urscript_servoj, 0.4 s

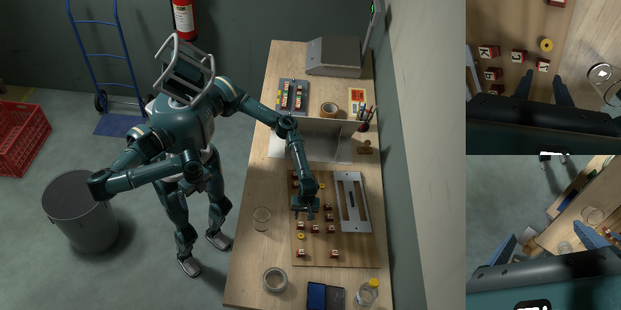R joints 132 53 -104 116 -59 97 -118, 360 -210 346, 0 0 -100, 0 100 0, 110. L joints 83 16 -91 52 86 -84 165, 605 133 97, 0 0 -100, -78 -63 0, 39. Torso joints 500. Base. Camera 1075 -670 1560, -48 43 -76, 69 72 -3
servoj([2.3005, 0.9180, -1.8169, 2.0201, -1.0325, 1.6940, -2.0608]) # right
rq_move(0) # right
servoj([1.4497, 0.2735, -1.5797, 0.8992, 1.5069, -1.4616, 2.8794]) # left
rq_move(165) # left
set_torso([0.500])
set_base([0.000, 0.000, 0.0000])

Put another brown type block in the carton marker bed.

servoj([1.3678, 0.2332, -1.5839, 0.8149, 1.4688, -1.3890, 2.8413]) # left
set_base([0.000, 0.000, -0.0001])
